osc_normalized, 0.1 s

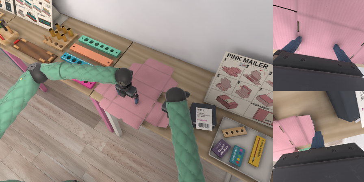R 869 -286 59, 1 -7 -100, 12 -99 7, 0. L 831 -2 15, 0 0 -100, 13 -99 0, 109. Base. Camera 502 -427 959, 36 37 -86, 64 -76 -7

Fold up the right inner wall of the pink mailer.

[-0.014, 0.098, 0.009, 0.102, 0.014, 0.010, 1.00, 0.000, 0.003, 0.000, 0.000, 0.000, 0.000, -1.00, 0.000, 0.000, 0.000]
